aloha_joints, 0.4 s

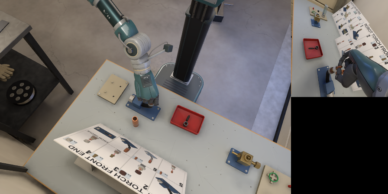R joints 105 30 -122 109 65 -33 48, 514 32 154, -1 0 -100, 68 73 -1, 0, tips 17 35 106, 20 55 108, 7 45 63, -10 42 56, -22 42 51. Torso joints 778. Camera 800 180 863, -36 -21 -91, -50 86 -1
[1.830, 0.529, -2.133, 1.907, 1.136, -0.572, 0.838, 0.00, 0.017, 0.035, 0.106, 0.020, 0.055, 0.108, 0.007, 0.045, 0.063, -0.010, 0.042, 0.056, -0.022, 0.042, 0.051, 0.778]

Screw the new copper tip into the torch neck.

[1.735, 0.439, -1.992, 1.986, 0.871, -1.159, 1.658, 0.00, 0.018, 0.042, 0.103, 0.021, 0.047, 0.104, 0.007, 0.045, 0.063, -0.010, 0.042, 0.056, -0.022, 0.042, 0.051, 0.775]
